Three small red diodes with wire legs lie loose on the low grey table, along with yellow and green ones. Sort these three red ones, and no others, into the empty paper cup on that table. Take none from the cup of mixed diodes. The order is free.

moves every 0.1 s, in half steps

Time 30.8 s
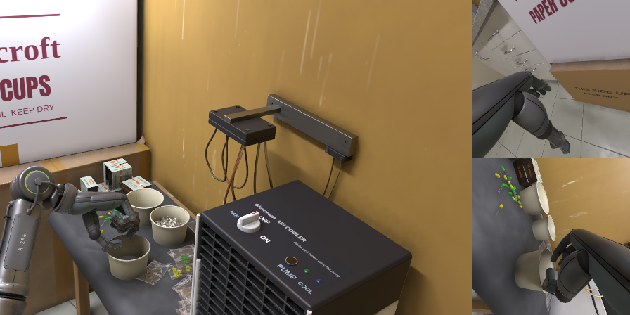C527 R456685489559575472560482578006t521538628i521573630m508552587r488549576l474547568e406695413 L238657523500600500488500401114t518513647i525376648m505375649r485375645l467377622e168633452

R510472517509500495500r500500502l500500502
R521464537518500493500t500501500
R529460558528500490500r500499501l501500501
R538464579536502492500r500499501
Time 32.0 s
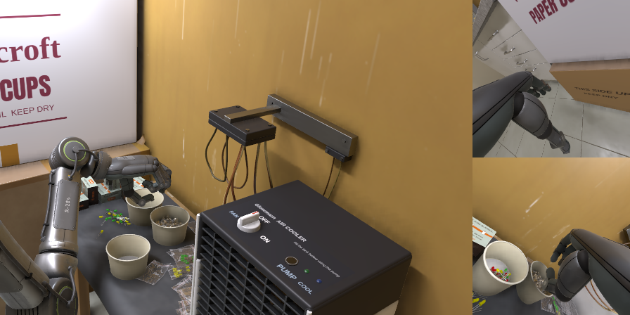C527 R469676526552586503576453546005t521539628i521573630m508552589r488548578l475546571e426687437 L238657523500600500488500401114t518513647i525376648m505375649r485375645l467377622e168633452

R512502577525530528500
R510502574522532529500
R507504570520534530500
R503506569518536529500
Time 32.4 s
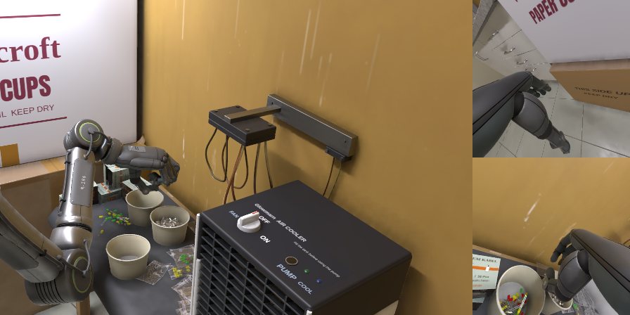C527 R470678538538592506589462526005t521539628i521573630m508552589r488548578l475546571e430681452 L238657523500600500488500401114t518513647i525376648m505375649r485375645l467377622e168633452

R499508567515536530500
R497510566513536530500
R495510567513536530500
R490514568511538529500
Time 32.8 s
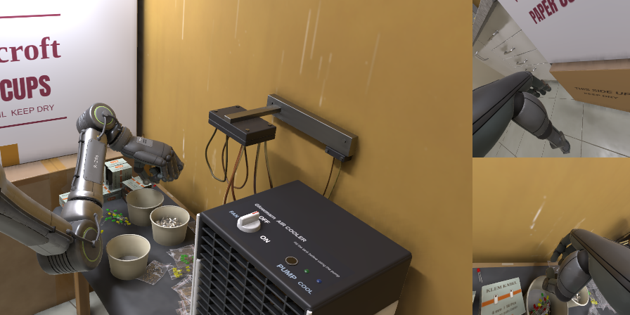C527 R469680549524597507597476504005t521539628i521573630m508552589r488548578l475546571e431673465 L238657523500600500488500401114t518513647i525376648m505375649r485375645l467377622e168633452

R484516572510538528500
R477522577507538529500
R472528586507538529500
R465532585507532525500
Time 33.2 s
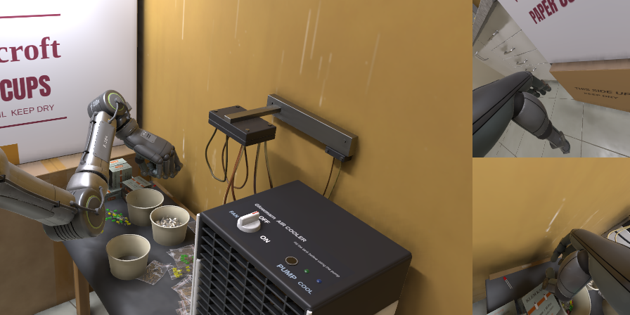C527 R465684562510599507598492483005t521539628i521573630m508552589r488548578l475546571e430662480 L238657523500600500488500401114t518513647i525376648m505375649r485375645l467377622e168633451

R461532581505526518500
R463528565504516511500
R469522547
R480514526
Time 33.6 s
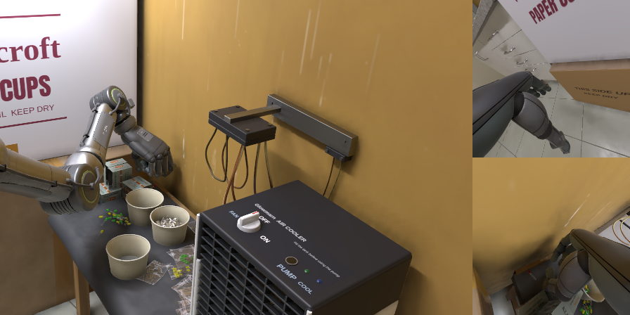C527 R459689573504600508597498474005t521539628i521573630m508552589r488548578l475546571e424654490 L238657523500600500488500401114t518513647i525376648m505375649r485375645l467377622e168632451

hold
hold
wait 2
R500504504499502502500
R502512512498504504500
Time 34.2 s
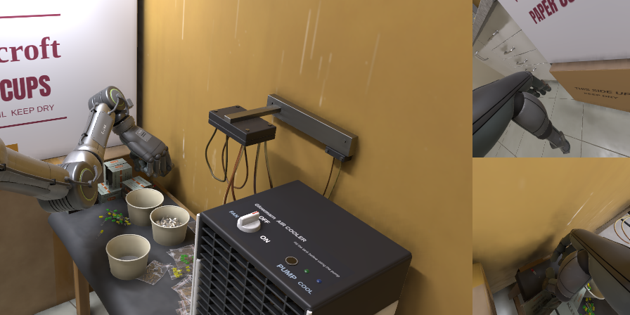C527 R458690574504600508596498474005t521539628i521573630m508552589r488548578l475546571e423653492 L238657523500600500488500401114t518513647i525376648m505375649r485375645l467377622e167632451

R499520522499506506500
R501528529499506508500
R500532530498508510500
R502536531498508510500
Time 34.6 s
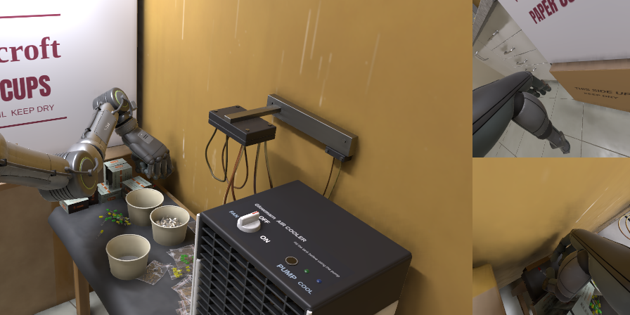C527 R458694578500600507596502470005t521539628i521573630m508552589r488548578l475546571e422647496 L238657523500600500488500401114t518513647i525376648m505375649r485375645l467377622e167632451

R501536522499506508500
R503536512499504506500
R503530503
R503522499
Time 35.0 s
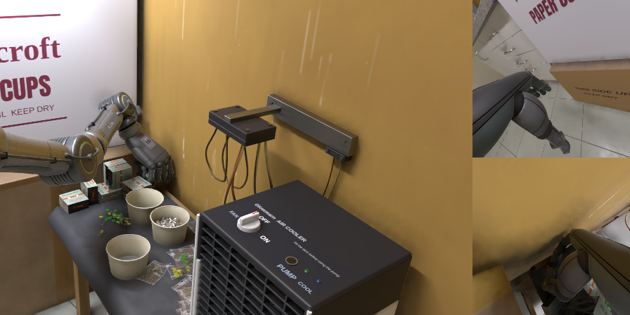C527 R458700581497600506594505468005t521539628i521573630m508552589r488548578l475546571e421642501 L238657523500600500488500401114t518513647i525376648m505375649r485375645l467377622e167632451

hold
R501504498
hold
R501500498
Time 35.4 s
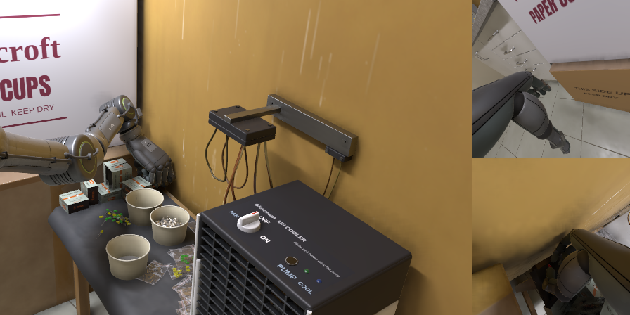C527 R458702581496600506594505468005t521539628i521573630m508552589r488548578l475546571e421642501 L238657523500600500488500401114t518513647i525376648m505375649r485375645l467377622e167632451

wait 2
R501500498
R499506497503500499500
R500510496
R500512496
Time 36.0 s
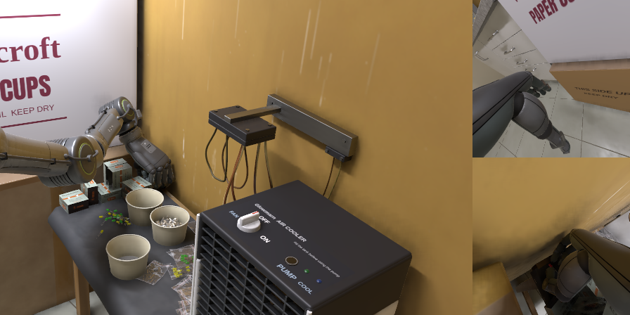C527 R458703581497600507594505468005t521539628i521573630m508552589r488548578l475546571e421642500 L238657523500600500488500401114t518513647i525376648m505375649r485375645l467377622e167632451

R502510496
R501508498
R501506498
R501506498
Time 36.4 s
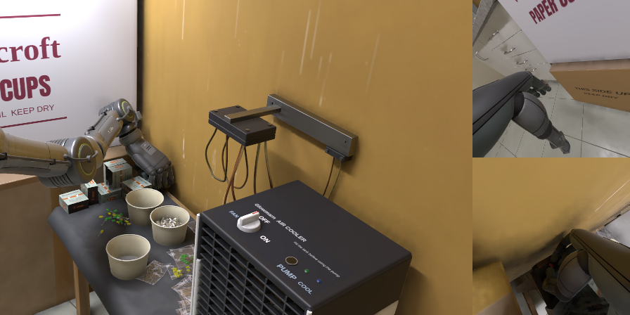C527 R458704581497600507594505468005t521539628i522572629m508552589r488548578l475546571e421643500 L238657523500600500488500401114t518513647i525376648m505375649r485375645l467377622e167632451

R501498498
hold
hold
Ri499500501
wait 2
R499500497t499503500i500497500
Rt500505500i501495500
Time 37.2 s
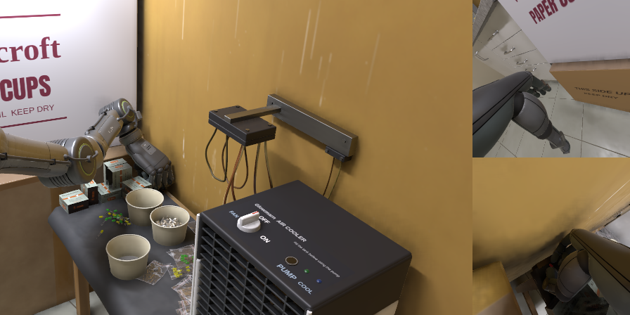C527 R458704581497600507594505468003t520541628i521571630m508552589r488548578l475546571e421643500 L238657523500600500488500401114t518513647i525376648m505375649r485375645l467377622e167632451

Ri501495500
Rt500504500i500495500
Rt500503500i500495500
Rt500503500i501495500
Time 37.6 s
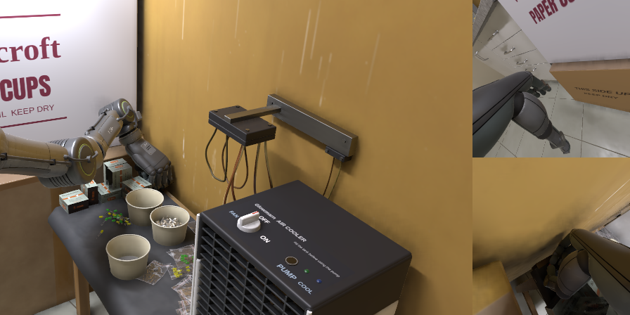C527 R458704581497600507594505468000t521546628i522565630m508552588r488548578l475546571e421643500 L238657523500600500488500401114t518513647i525376648m505375649r485375645l467377622e167632451

Rt500504500i501496500
Rt500499500i500499500
Rt500502498i500498498m500500499r500500499
R501502498t500503497i500496497m500500496r500500496l501500497
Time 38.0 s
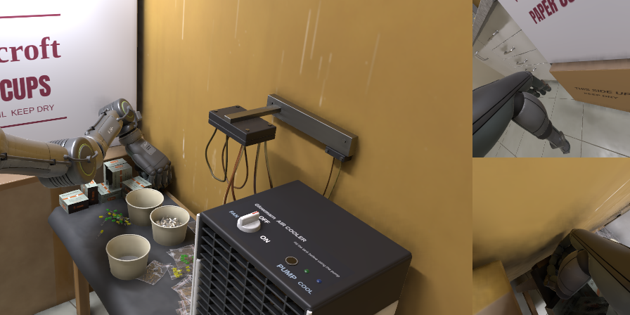C527 R458704581497600507594505468000t521546628i522563630m508552588r488548578l475546570e421643500 L238657523500600500488500401114t518513647i525376648m505375649r485375645l467377622e167632451

hold
Rm500500496r500500496l501501497
Rm500500496r500500497l501501497
Rm500500496r500500497
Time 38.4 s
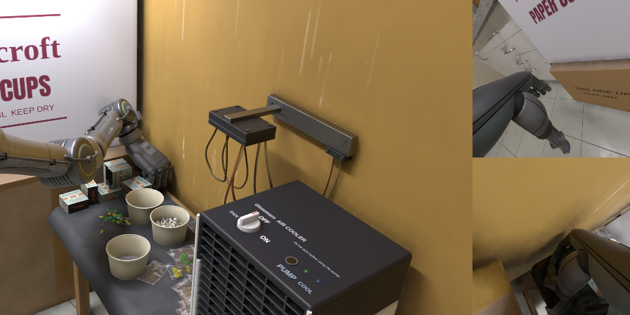C527 R458704581497600507594505468000t521546628i522563629m508552582r488548573l475547566e421643500 L238657523500600500488500401114t518513647i525376648m505375649r485375645l467377622e167632451

Rm500500496r500501497l500500497
hold
Rm500500497r500501497l500501498
R501498498
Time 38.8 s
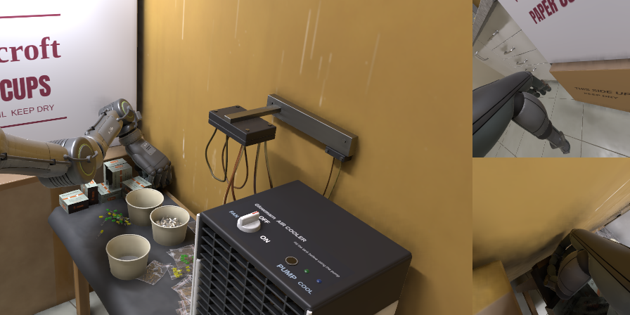C527 R458704581497600507594505468000t521546628i522563629m508552578r488549570l474548563e421643500 L238657523500600500488500401114t518513647i525376648m505375649r485375645l467377622e167632451

R501494498m500501498r500501498l500501499
R501490498
R501482498
R501474498
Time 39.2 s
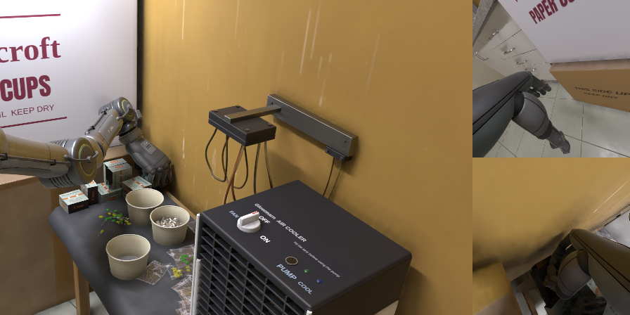C527 R458702581497600507594505468000t521546628i522563629m508553577r488550569l474549562e421643500 L238657523500600500488500401114t518513647i525376648m505375649r485375645l467377622e167632451

R499464497
R501454494501498498500
R502446486502492496500
R501442478502488494500
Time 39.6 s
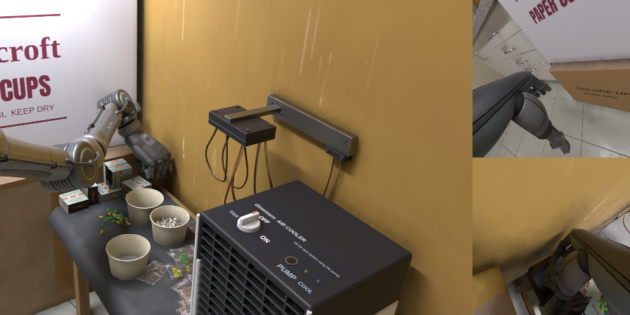C527 R458695580498600508595504470000t521546628i522563629m508553577r488550569l474549562e422644499 L238657523500600500488500401114t518513647i525376648m505375649r485375645l467377622e167632451

R500446474502486494500
R498458475502488494500
R499474482
hold
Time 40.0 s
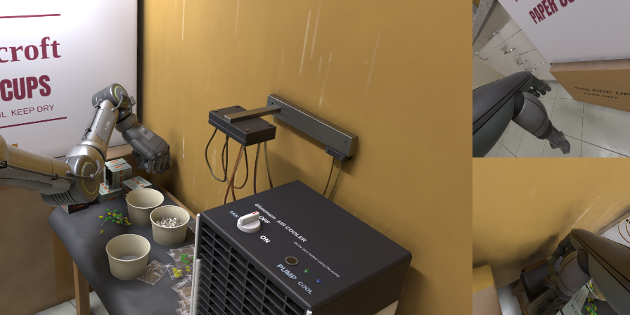C527 R458689576500600509597502475000t521546628i522563629m508553577r488550569l474549562e424650494 L238657523500600500488500401114t518513647i525376648m505375649r485375645l467377622e167632451

hold
R501498498
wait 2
R494486499
R485474495503498499500
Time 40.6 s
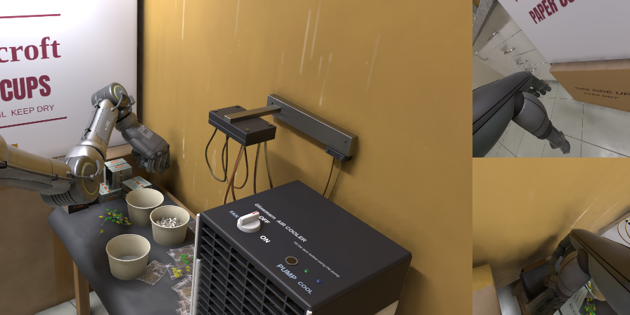C527 R457688576500600509597502476000t521546628i522563629m508553577r488550569l474549562e424650493 L238657523500600500488500401114t518513647i525376648m505375649r485375645l467377622e167632451

R472456488506494496500
R465446476509488493500
R460444461514480487500
R458446445517474481500
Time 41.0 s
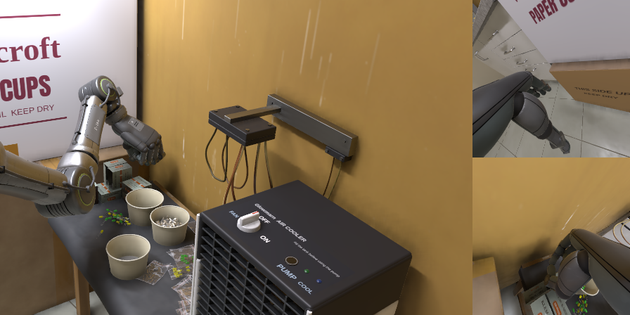C527 R452680573504599515598498483000t521546628i522563629m508553577r488550569l474549562e422655490 L238657523500600500488500401114t518513647i525376648m505375649r485375645l467377622e167632451

R459456428514470473500
R464464417509466469500
R469474410501466468500
R477480407493466466500
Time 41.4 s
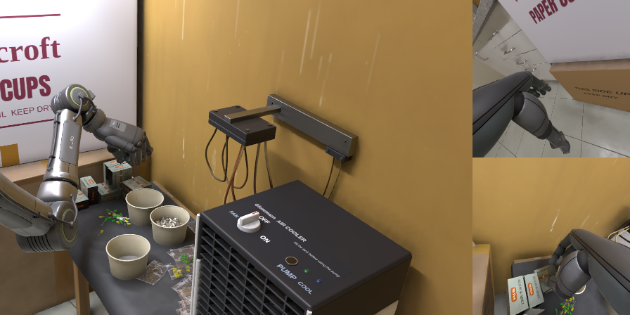C527 R447674561517596521599483501000t521546628i522563629m508553577r488550569l474549562e416670477 L238657523500600500488500401114t518513647i525376648m505375649r485375645l467377622e167632451

R481488407486466466500
R486494407479468467500
R489498408474470469500
R490500411469472471500
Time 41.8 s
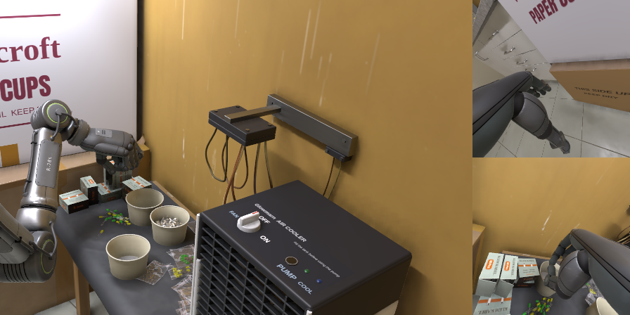C527 R445673548528594517593469518000t521546628i522563629m508553577r488550569l474549562e408680464 L238657523500600500488500401114t518513647i525376648m505375649r485375645l467377622e168633452

R493504414465472474500
R495508415463474475500
R498510414460474476500
R500512415459474480500
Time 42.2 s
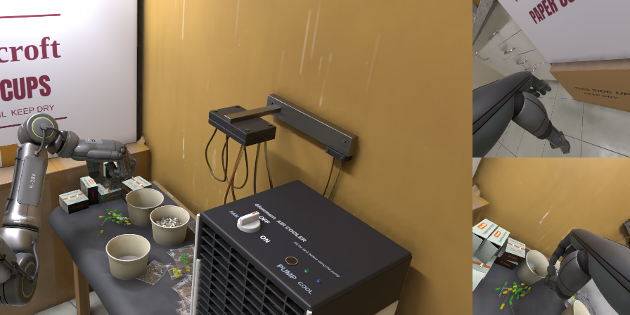C527 R444674532541591502583462541000t521546628i522563629m508553577r488550569l474549562e401686454 L238657523500600500488500401114t518513647i525376648m505375649r485375645l467377622e168633452

R502512414458474482500
R503514412459476484500
R505518407458476486500
R510522402458476486500
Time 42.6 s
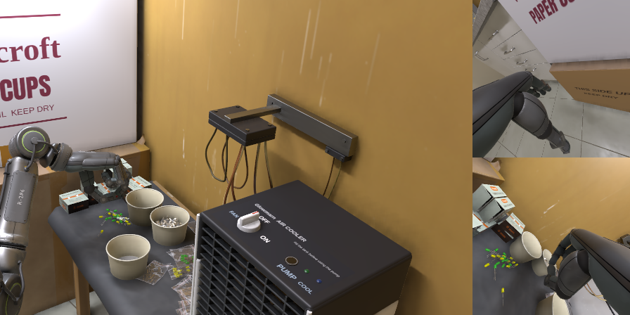C527 R445676518550586488573466560000t521546628i522563629m508553577r488550569l474549562e397690443 L238657523500600500488500401114t518513647i525376648m505375649r485375645l467377622e168633452

R516528392457476488500
R521532385456478490500
R529534386462482492500
R535534393470484494500
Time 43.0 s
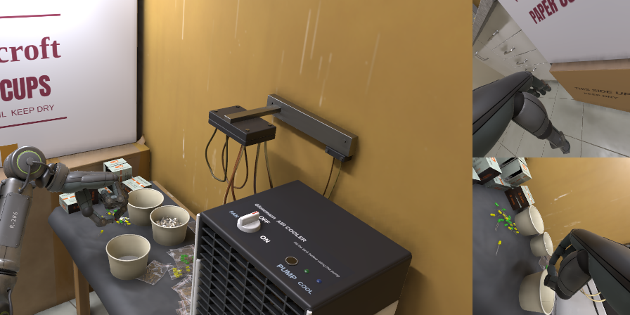C527 R449681500557579476563477574000t521546628i522563629m508553577r488550569l474549562e397694428 L238657523500600500488500401114t518513647i525376648m505375649r485375645l467377622e168633452

R540532413478488495500
R540528432486492498500
R536522457
R528516475496500500500
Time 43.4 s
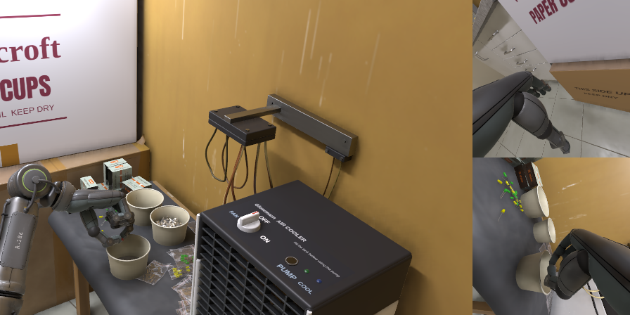C527 R455685489559576472559483579000t521546628i522563629m508553577r488550569l474549562e404695415 L238657523500600500488500401114t518513647i525376648m505375649r485375645l467377622e168633452

R518508488
hold
hold
hold
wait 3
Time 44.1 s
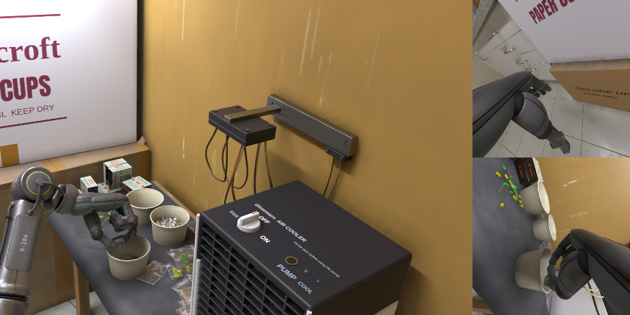C527 R456686488559575471559483579000t521546628i522563629m508553577r488550569l474549562e407695413 L238657523500600500488500401114t518513647i525376648m505375649r485375645l467377622e168633452

R500502500
hold
hold
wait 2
Rt500502499i500498499
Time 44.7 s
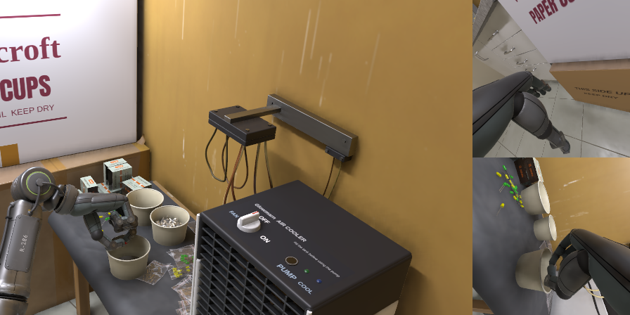C527 R456686489559575471559483579000t521546628i522563629m508553577r488550569l474549562e407695413 L238657523500600500488500401114t518513647i525376648m505375649r485375645l467377622e168633452

R501498498t501500500i500499500
Rt500499500i500501500
hold
Rt500498500i500502500
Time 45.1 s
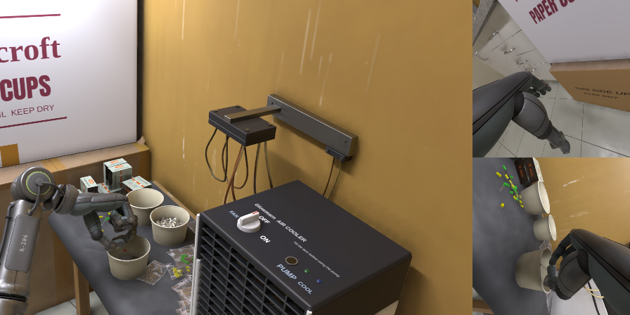C527 R456686489559575471559483579000t521545628i522564629m508553577r488550569l474549562e407695413 L238657523500600500488500401114t518513647i525376648m505375649r485375645l467377622e168633452

Rt500496500i499506500m500500502r500498503l500499502
Rt500492500i499509500m499501505r500497504l500499504
Rt500490502i499511500m499500507r500499507
Rt499489502i498511500m500500504
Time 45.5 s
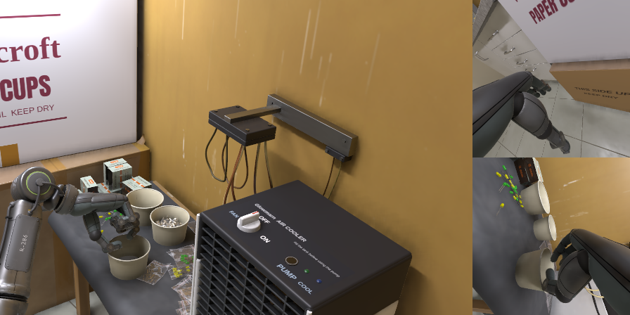C527 R456686489559575471559483579011t521536629i521575629m507553583r488547574l474548566e407695413 L238657523500600500488500401114t518513647i525376648m505375649r485375645l467377622e168633452

Rt499490501i499510500m500500503r500501504l500500502
Rt499495500i499506500m500500503r500500502
Rt500498498m500499505r500500502l500500502
Rl501500502
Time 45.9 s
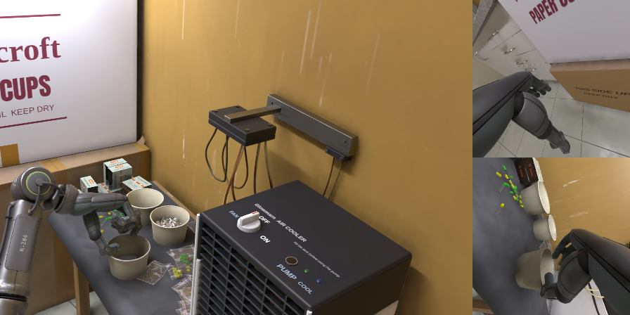C527 R456686489559575471559483579021t520529628i520583629m507552587r488548578l474548568e407695413 L238657523500600500488500401114t518513647i525376648m505375649r485375645l467377622e168633452

Rt500500499
Rl501500501
R503498499l500499501
R503494499
R500492500l500499501
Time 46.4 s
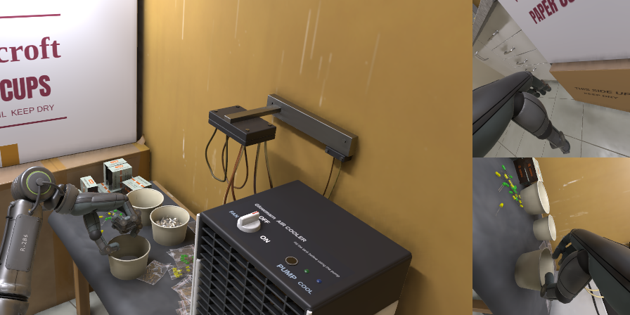C527 R457686489559575471559483579021t520529628i520583629m508552588r488548578l474547570e408695413 L238657523500600500488500401114t518513647i525376648m505375649r485375645l467377622e168633452

R502486501500498500500
R503478503502496501500
R511466509502492501500
R519454517504484502500
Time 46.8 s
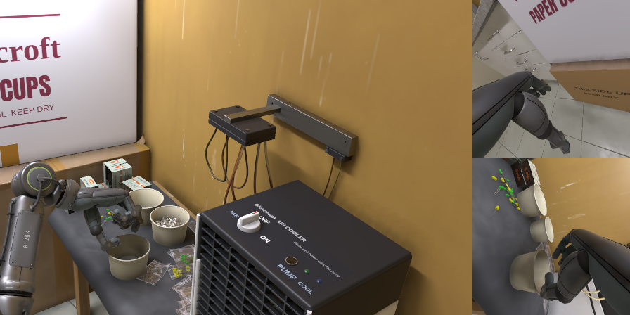C527 R457682490560576474557483580021t520529628i520583629m508552588r488548578l474546571e410694414 L238657523500600500488500401114t518513647i525376648m505375649r485375645l467377622e168633452

R533442529506476501500
R542434538510468502500
R551428548512464503500
R554426552512464503500
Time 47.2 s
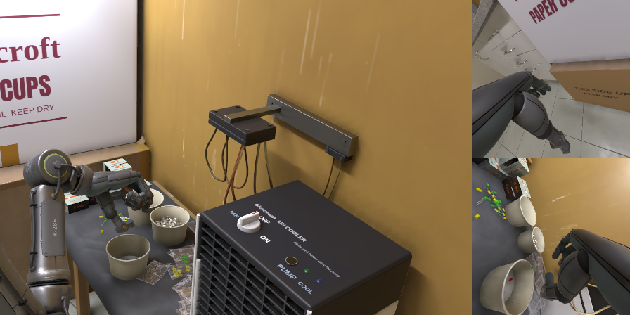C527 R464672497563577488543479588021t520529628i520583629m508552588r488548578l474546571e431689416 L238657523500600500488500401114t518513647i525376648m505375649r485375645l467377622e168633452

R556428552510466502500
R552432551508472501500
R545438543506478502500
R535450535504486502500
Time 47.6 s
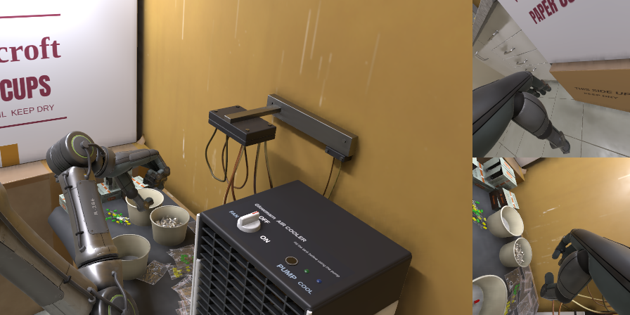C527 R472662505563578500530476592021t520529628i520583629m508552588r488548578l474546571e458674417 L238657523500600500488500401114t518513647i525376648m505375649r485375645l467377622e168633452

R525464524
R514478513
hold
hold
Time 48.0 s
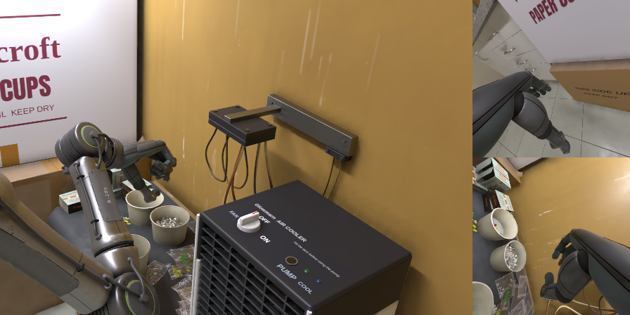C527 R474659508563578502528475593021t520529628i520583629m508552588r488548578l474546571e466667419 L238657523500600500488500401114t518513647i525376648m505375649r485375645l467377622e168633452

hold
hold
hold
hold
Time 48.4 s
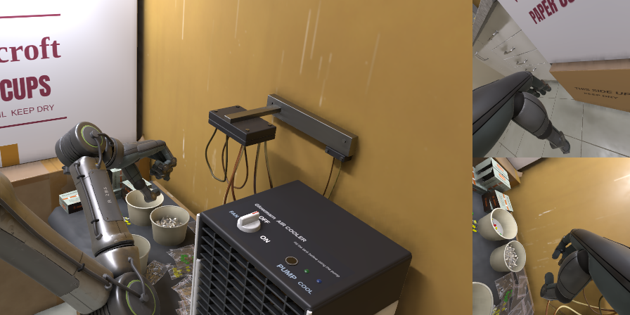C527 R474659508563578502528475593021t520529628i520583629m508552588r488548578l474546571e466667419 L238657523500600500488500401114t518513647i525376648m505375649r485375645l467377622e168633452

hold
hold
hold
hold
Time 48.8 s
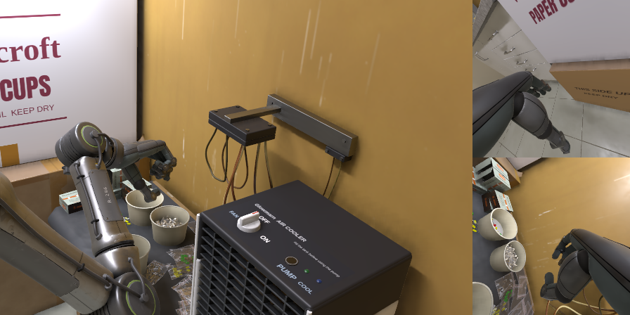C527 R474659508563578502528475593021t520529628i520583629m508552588r488548578l474546571e466667419 L238657523500600500488500401114t518513647i525376648m505375649r485375645l467377622e168633452

done
